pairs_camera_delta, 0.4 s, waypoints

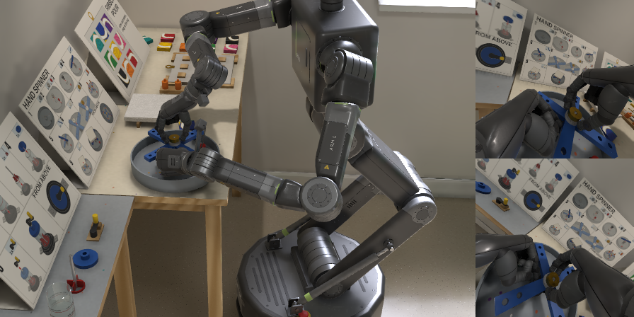R -177 -60 1931, 0 82 57, -100 0 -1, 29, tips 14 26 124, 24 70 126, 7 69 125, -10 42 59, -22 40 53. L -182 -15 1923, 0 -8 100, 100 0 0, 0, tips 21 -44 80, 19 -41 121, 6 -44 74, -10 -41 66, -22 -39 60. Base. Camera 1162, 0 -82 -57

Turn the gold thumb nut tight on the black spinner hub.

R: position x=-2 y=-3 z=+2 rotation rx=+0.3 ry=-43.6 rz=-30.5 grip=+5 thumb thumb_x=+1 thumb_y=-3 thumb_z=+0 index index_x=+0 index_y=+2 index_z=+0 middle middle_x=+0 middle_y=+1 middle_z=+0 ring ring_x=+0 ring_y=-2 ring_z=+3 little little_x=+1 little_y=-2 little_z=+3 | L: position x=+0 y=-1 z=+3 rotation rx=-0.1 ry=+0.1 rz=+0.0 thumb thumb_x=+0 thumb_y=+0 thumb_z=+0 index index_x=+0 index_y=+1 index_z=-1 middle middle_x=+0 middle_y=+0 middle_z=+0 ring ring_x=+0 ring_y=+1 ring_z=+0 little little_x=+0 little_y=+0 little_z=+0 | base forward=+0 left=+0 turn_left=+0.0
